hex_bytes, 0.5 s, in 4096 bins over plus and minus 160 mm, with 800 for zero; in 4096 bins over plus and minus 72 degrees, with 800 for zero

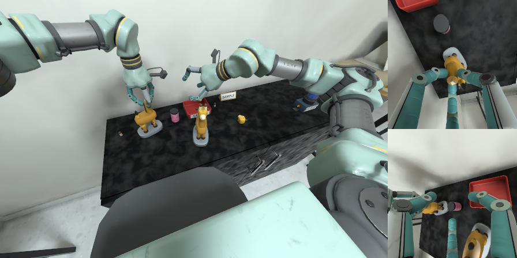R -5 313 477, -64 64 43, 63 75 -19, 71, tips 0 -44 147, 38 22 146, -38 22 147. L -192 348 422, 1 100 -1, 57 -1 -82, 22, tips 0 19 147, 16 -9 146, -16 -10 146. Base. Camera 506, 0 78 63, 100 0 0

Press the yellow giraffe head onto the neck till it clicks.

9BAD405F267C8A478C803800800800800800800800800800702A5B7568A49DA804A578008A37FD8917AF7FD7797B6809800800800
